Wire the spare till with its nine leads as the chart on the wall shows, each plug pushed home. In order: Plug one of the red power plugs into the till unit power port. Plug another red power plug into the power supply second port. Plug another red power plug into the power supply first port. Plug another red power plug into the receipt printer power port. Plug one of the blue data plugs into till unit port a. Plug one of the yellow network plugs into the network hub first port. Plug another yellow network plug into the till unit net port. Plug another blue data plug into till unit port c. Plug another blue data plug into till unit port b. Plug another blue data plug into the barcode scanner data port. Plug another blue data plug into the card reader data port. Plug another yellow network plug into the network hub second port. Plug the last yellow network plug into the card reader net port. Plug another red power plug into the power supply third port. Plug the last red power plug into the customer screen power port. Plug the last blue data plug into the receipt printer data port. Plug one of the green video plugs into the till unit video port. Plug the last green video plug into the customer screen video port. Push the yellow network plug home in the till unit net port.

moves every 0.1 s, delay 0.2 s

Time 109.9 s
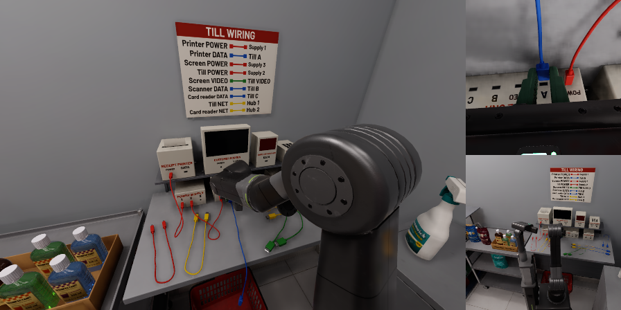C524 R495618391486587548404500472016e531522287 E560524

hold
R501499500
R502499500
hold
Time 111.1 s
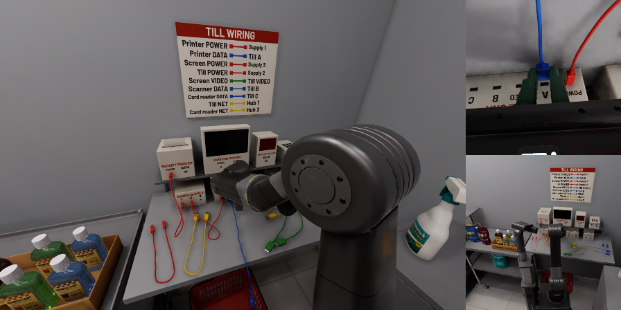C524 R495619391486587548404500472016e531522288 E560524

hold
hold
hold
hold
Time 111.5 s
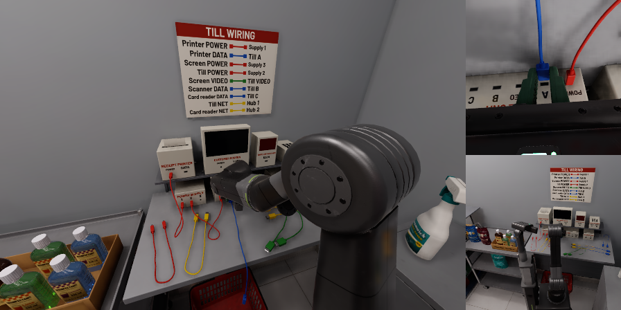C524 R495619391486587548404500472016e531522288 E560524

hold
hold
hold
R501499500
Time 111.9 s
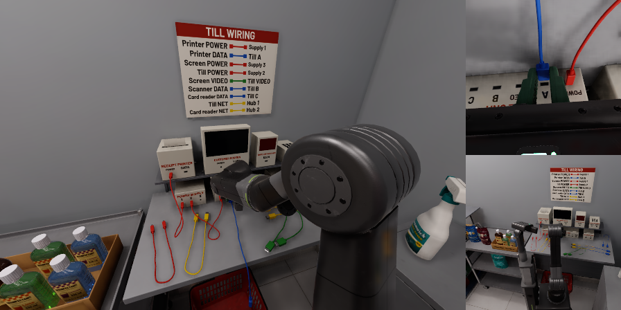C524 R495619391486587548404500472016e531522288 E560524

R500499503
R500499506
R499499508
R499500507
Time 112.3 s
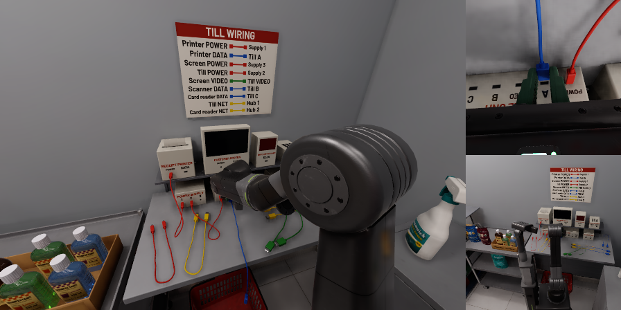C524 R495618393486587548404500472016e530523289 E560524

R499500507
R499499507
R498499509
R498499510
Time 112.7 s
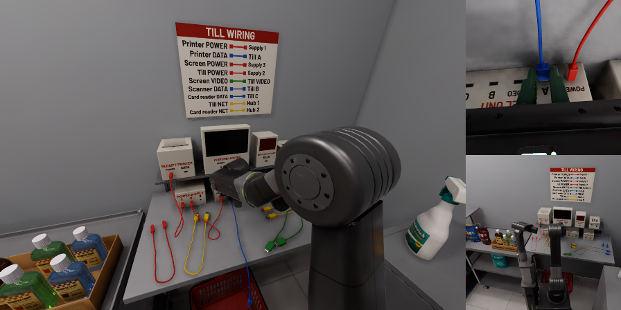C524 R494619396486587547404500472016e529524292 E560524

R498499509
R499499505
R500499503
R500499502
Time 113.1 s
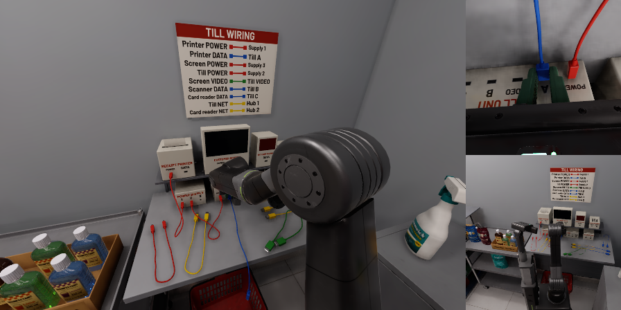C524 R494619397486588546404500472016e528524293 E560524

R501499501
hold
hold
hold
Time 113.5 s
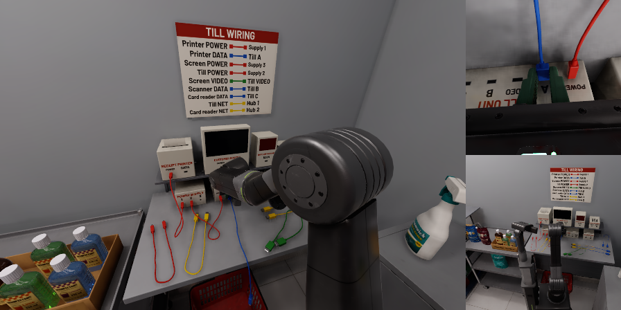C524 R494619397486587547404500472016e529524292 E560524

hold
hold
hold
hold
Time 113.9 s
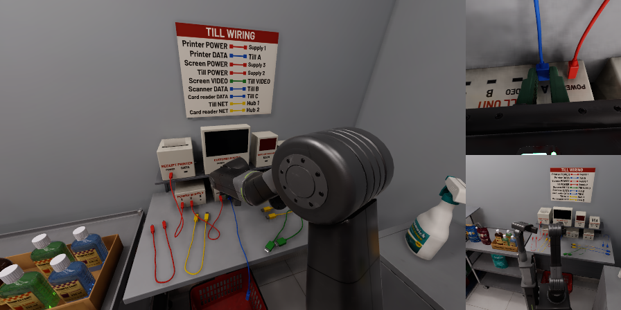C524 R494619397486587547404500472016e529524292 E560524

hold
hold
hold
hold
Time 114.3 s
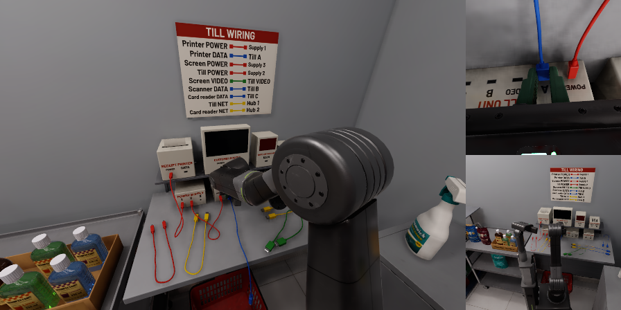C524 R494619397486587547404500472016e529524292 E560524

hold
hold
hold
hold
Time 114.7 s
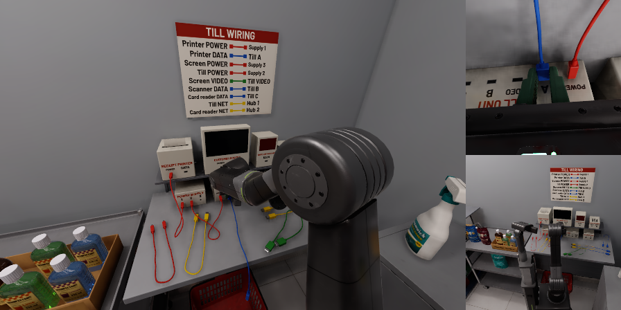C524 R494619397486587547404500472016e529524292 E560524

hold
hold
hold
hold
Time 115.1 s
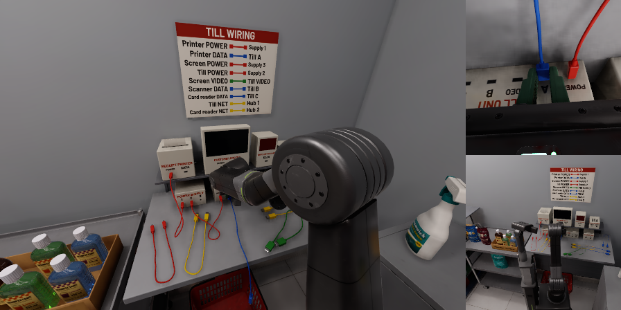C524 R494619397486587547404500472016e529524292 E560524

hold
hold
hold
hold
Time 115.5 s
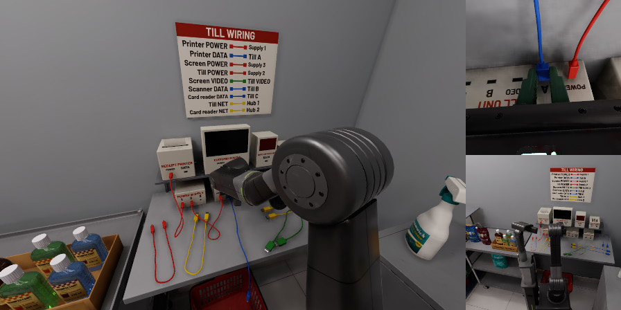C524 R494619397486587547404500472016e529524292 E560524

hold
hold
hold
hold
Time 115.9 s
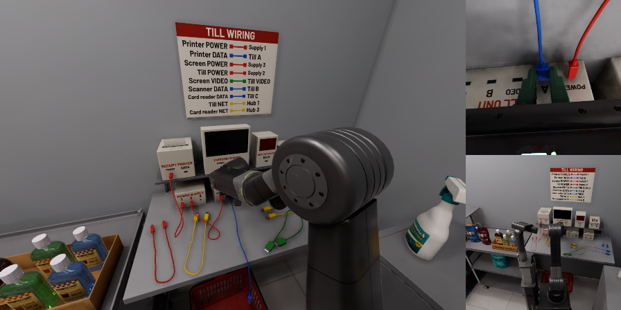C524 R494619397486587547404500472016e529524292 E560524

hold
hold
hold
hold
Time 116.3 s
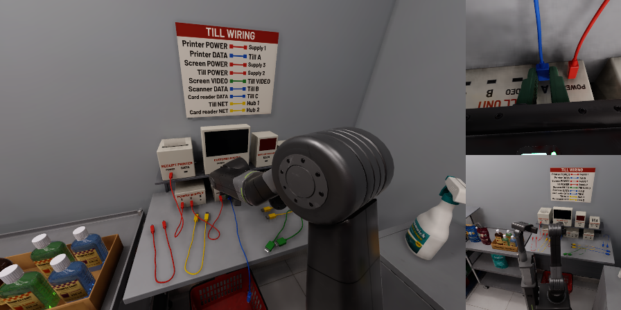C524 R494619397486587547404500472016e529524292 E560524

hold
hold
hold
hold
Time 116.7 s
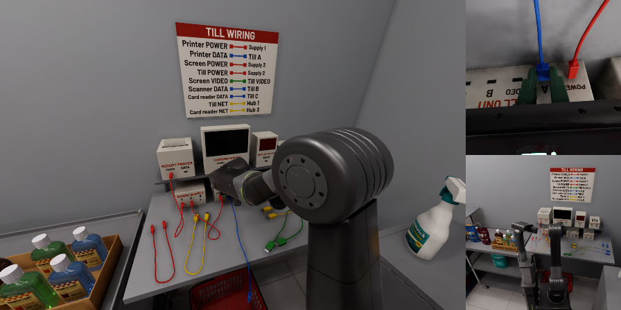C524 R494619397486587547404500472016e529524292 E560524

hold
hold
hold
hold
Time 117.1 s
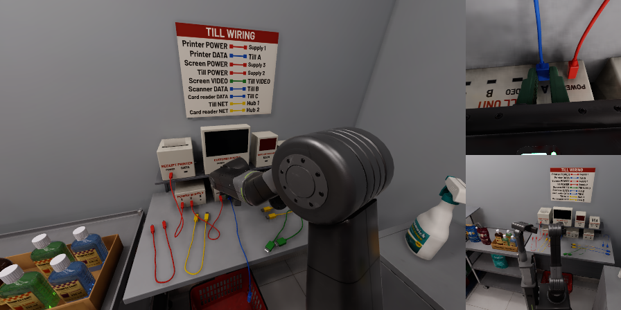C524 R494619397486587547404500472016e529524292 E560524

hold
hold
R501499499500500500500
hold
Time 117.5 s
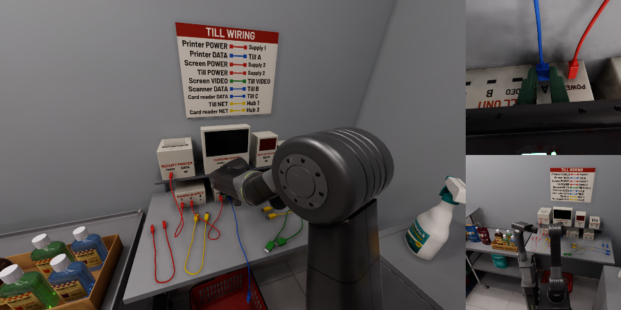C524 R494619397486587547404500472016e529524292 E560524

hold
hold
R501499500500500500511
hold
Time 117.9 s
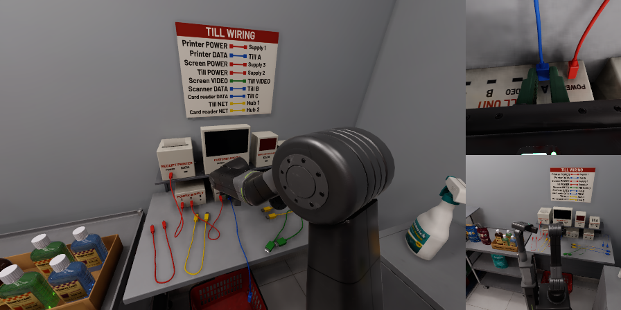C524 R494619396486587547404500472016e529524292 E560524

hold
hold
hold
R501500499
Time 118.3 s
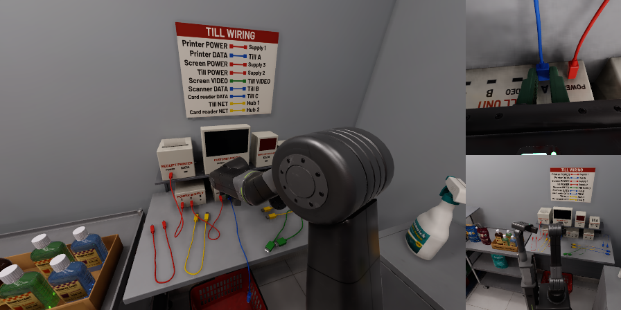C524 R494618397486587547404500472027e529524292 E560524

R502499497
R504491489501498500500
R507482481501495500500
R513476474500487501500
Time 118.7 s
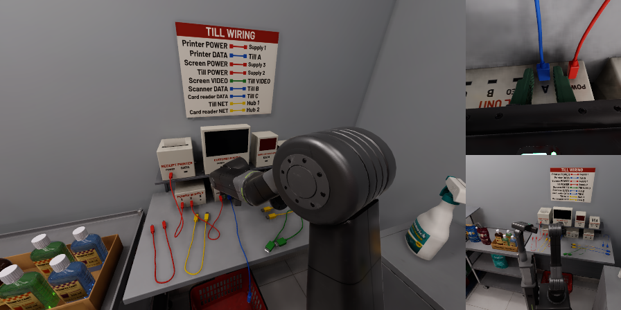C524 R495618396486587547404500471027e529524291 E560524

R519477472500478500500
R525483476500474500500
R528490482499472500500
R530495487499472500500
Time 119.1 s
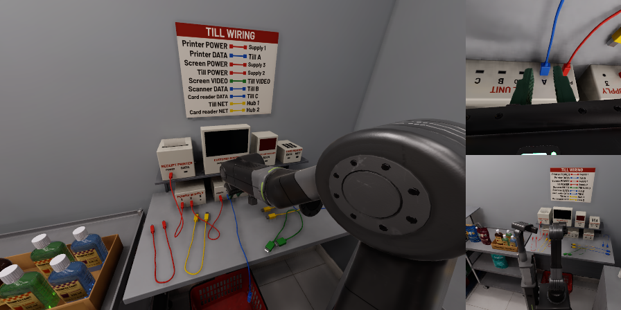C524 R501609385475587543414500449027e537519280 E560524

R530498489500472500500
R530499490500472500500
R531501491500472500500
R531502493500472500500
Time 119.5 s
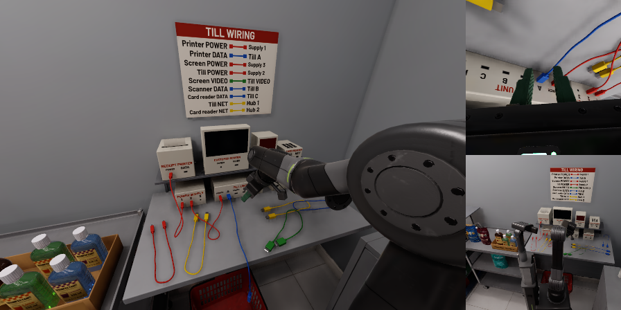C524 R515607379458587526447500415027e545518278 E560524

R531503494500472500500
R531504494499472500500
R533505494499472500500
R534506495500473500500
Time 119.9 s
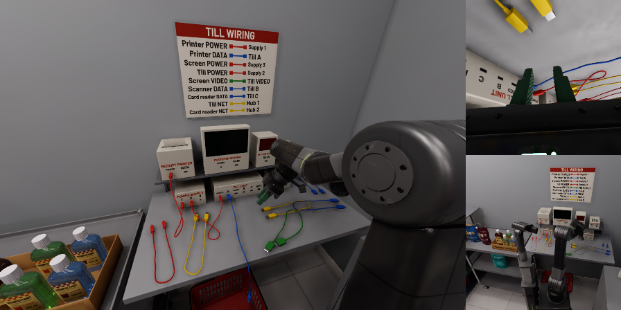C524 R529608376450587506488500401027e548520287 E560524

R534507496500476500500
R529508496500481500500
R523508497500487500500
R512504498500493499500
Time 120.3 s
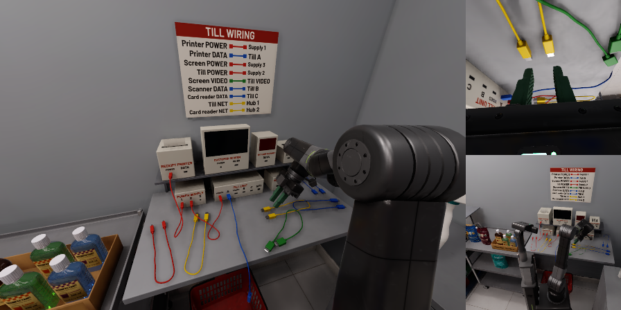C524 R543612375451586488524500403027e552524298 E560524

R504501499
hold
hold
hold
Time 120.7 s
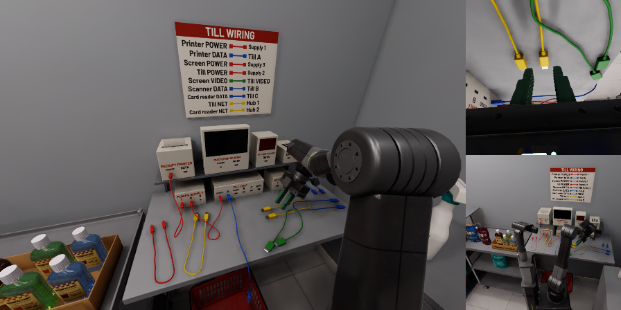C524 R546613375452587485530499405027e553525300 E560524

hold
R499500498
hold
R500499498
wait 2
R495508497
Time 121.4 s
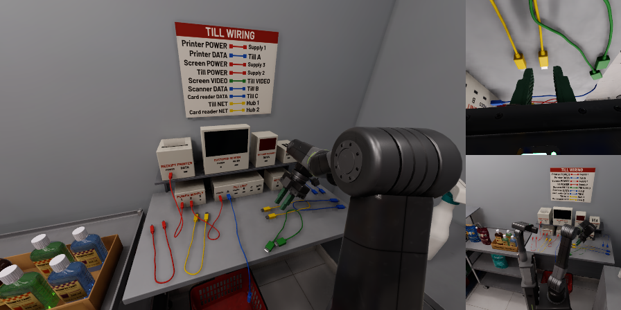C524 R546613374453587485530499404027e553525300 E560524

R490517496
R488520496
R488520495
R490517495
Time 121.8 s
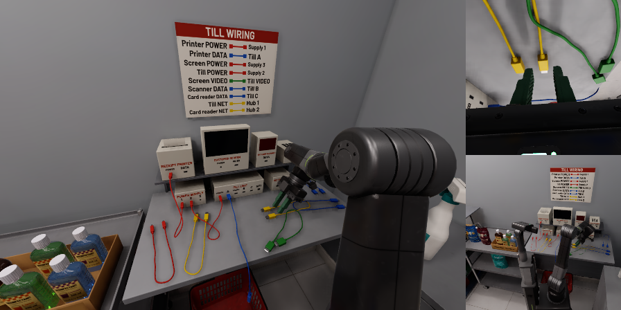C524 R543618373452587485529499404027e553525300 E560524

R493512496
R497506498
hold
R500499499501500501500
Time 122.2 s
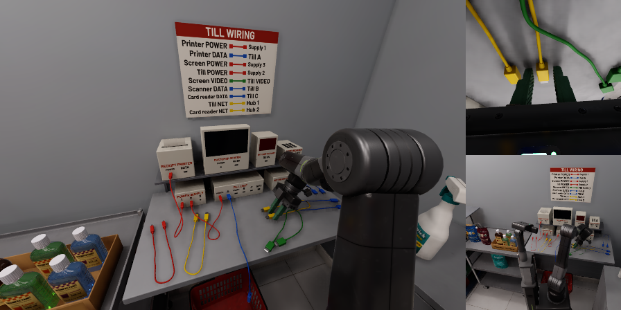C524 R540625372453587485530499404027e551526302 E560524

R500499499
hold
R500499499500500500473
hold
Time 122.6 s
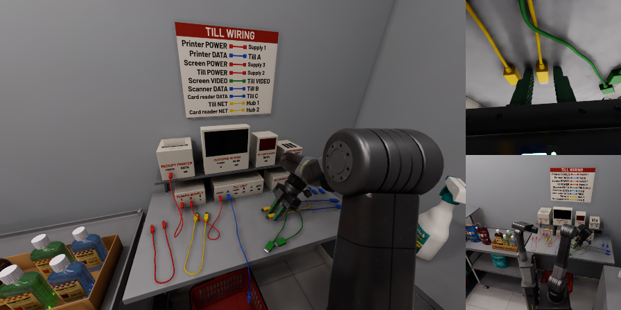C524 R540625372452586485530500404027e551526302 E560524

hold
hold
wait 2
R501497500
R503484501500503500500
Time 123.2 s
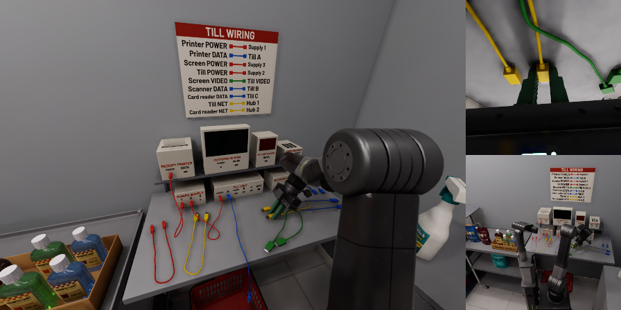C524 R539625372452586485530500404015e551526302 E560524

R507469503500508500500
R515456506500516500500
R522448510500522500500
R525447511500526500500
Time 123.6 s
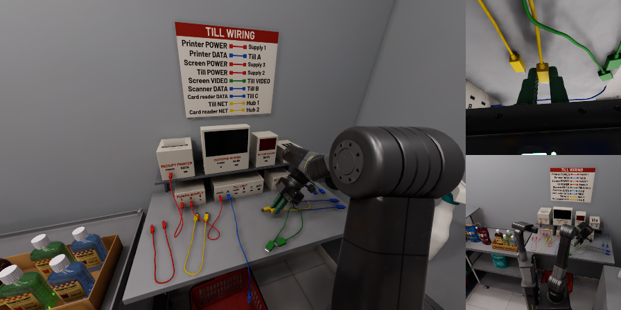C524 R543612374450586492516500401015e553523295 E560524

R525450512500528500500
R525453512500528500500
R524456511500528500500
R523458510500528500500
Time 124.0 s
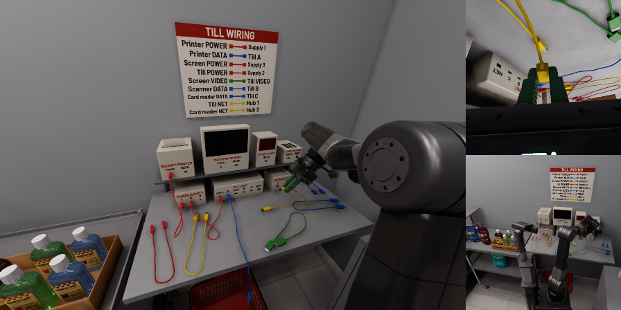C524 R553593379451586510480500402015e554520287 E560524

R522459510500529500500
R521460510501529501500
R520460509503528502500
R519460508505527504500
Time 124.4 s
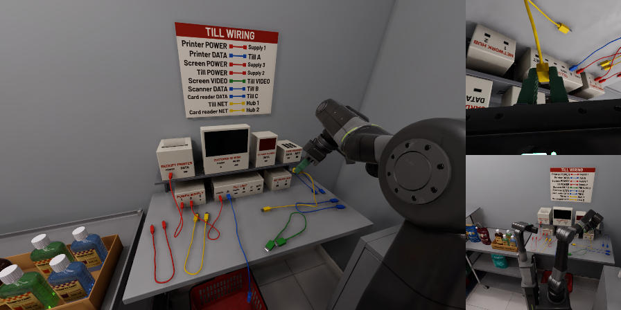C524 R564572385461586532436500423015e554518278 E560524

R518461508506527504500
R516461508508527504500
R514461507510527504500
R514461506511526504500
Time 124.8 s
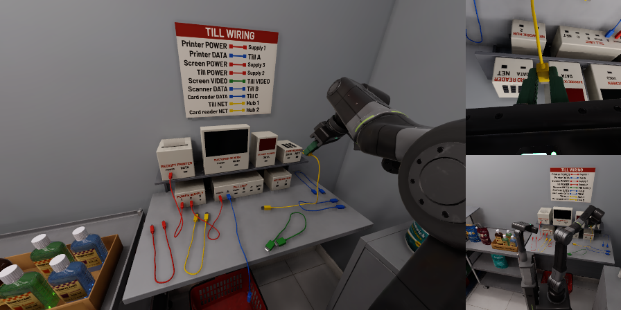C524 R572555389474580553410500456015e553517271 E560524

R514460506512526503500
R513460506512526501500
R512459505513525500500
R511457505513525499500
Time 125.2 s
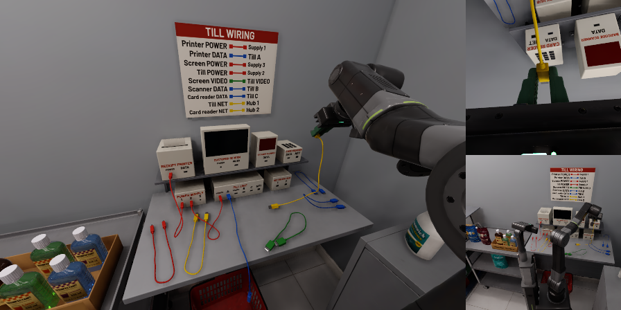C524 R578537392496569573400500494015e551516264 E560524

R510455504513526498500
R509451504512526497500
R508447504510526496500
R507446504507525496500
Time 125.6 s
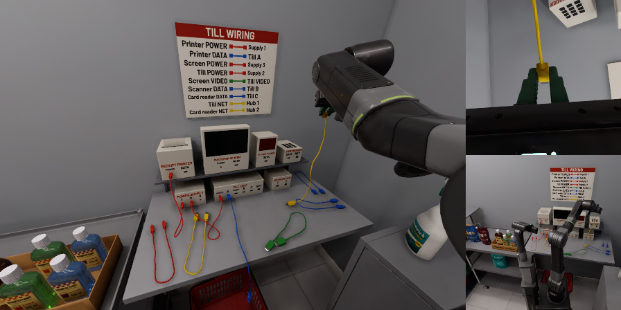C524 R582517394528554580406500533015e550516263 E560524

R505446502504523498500
R502456500501517499500
R500469499500511499500
R500484499
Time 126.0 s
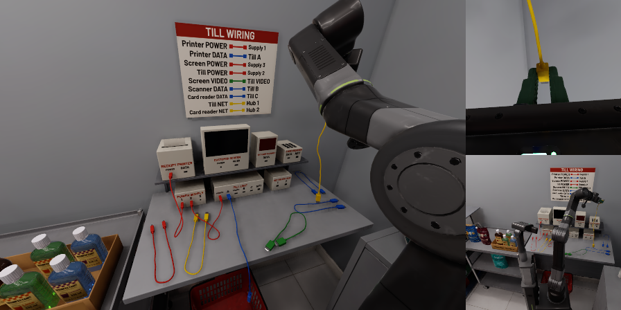C524 R584494395554547569421500562015e547518279 E560524

R501495499
R502499498500500500500
hold
hold
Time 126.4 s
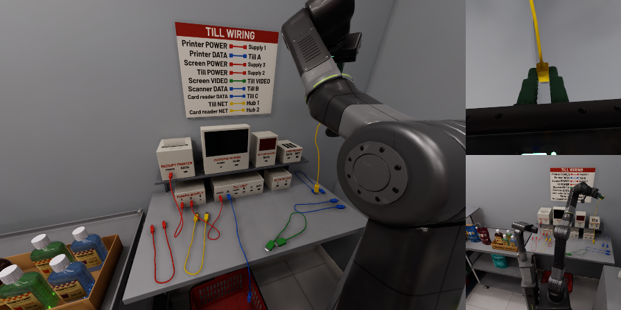C524 R584490395558547567424500565015e546520285 E560524

R500500499
hold
hold
hold
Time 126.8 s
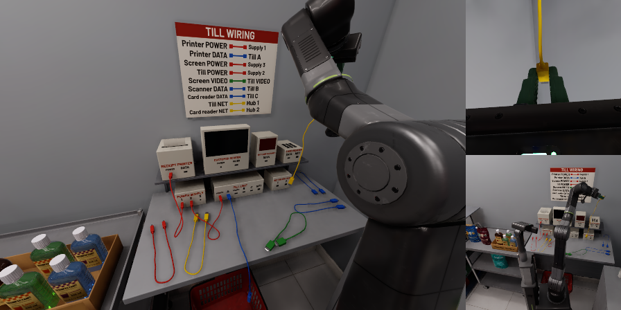C524 R584490395558547567424500565015e546520285 E560524

hold
hold
hold
hold
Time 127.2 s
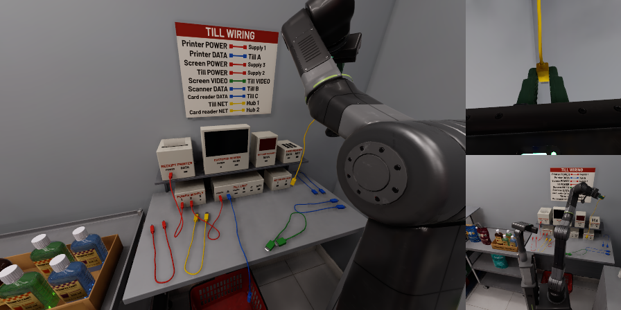C524 R584490395557547567424500565015e546520285 E560524

hold
hold
hold
hold
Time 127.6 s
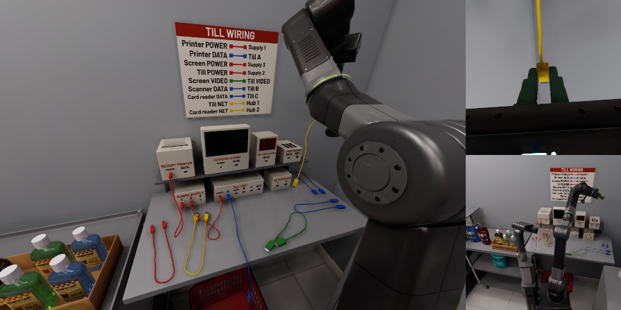C524 R584490395557547567424500565015e546520285 E560524

hold
hold
hold
hold
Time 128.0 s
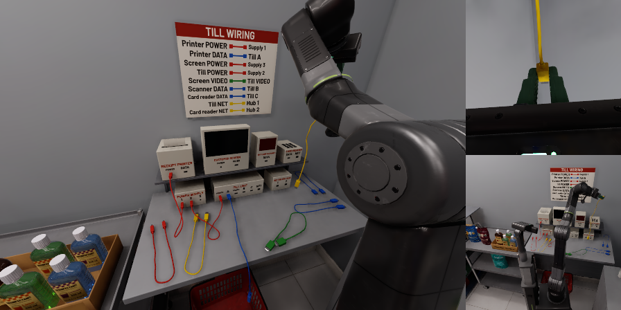C524 R584490395557547567424500565015e546520285 E560524

hold
hold
hold
hold
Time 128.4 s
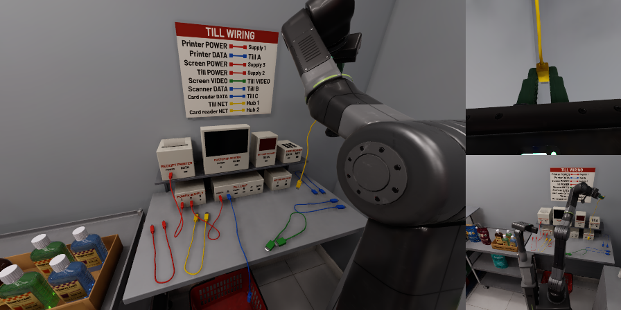C524 R584490395557547567424500565015e546520285 E560524

hold
hold
hold
hold
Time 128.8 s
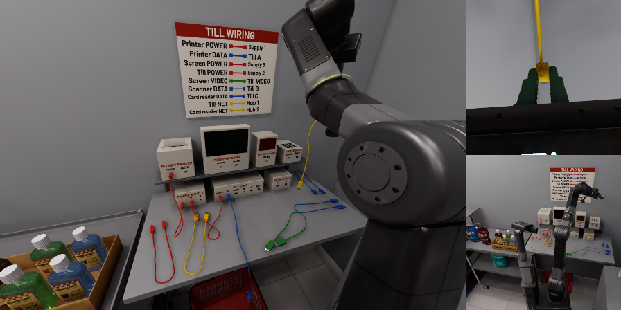C524 R584490395557547567424500565015e546520285 E560524

hold
hold
hold
hold
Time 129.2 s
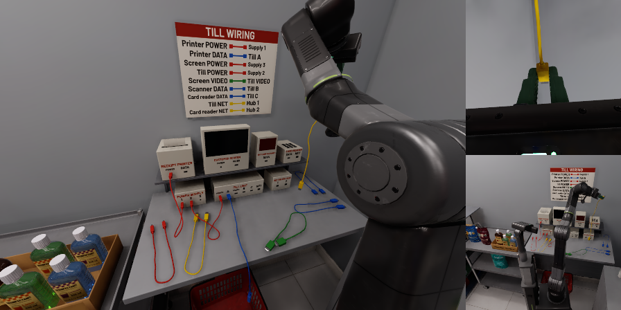C524 R584490395557547567424500565015e546520285 E560524

hold
hold
hold
hold
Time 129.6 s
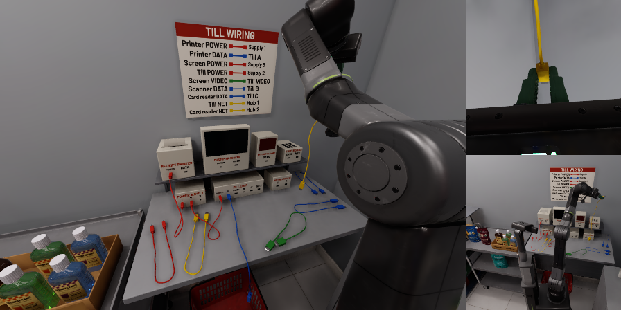C524 R584490395557547567424500565015e546520285 E560524

hold
hold
hold
hold
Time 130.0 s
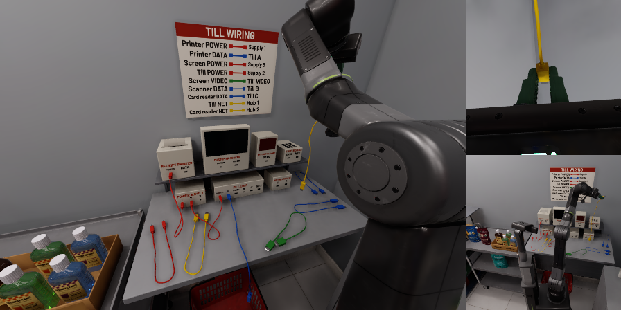C524 R584490395557547567424500565015e546520285 E560524

hold
hold
hold
hold
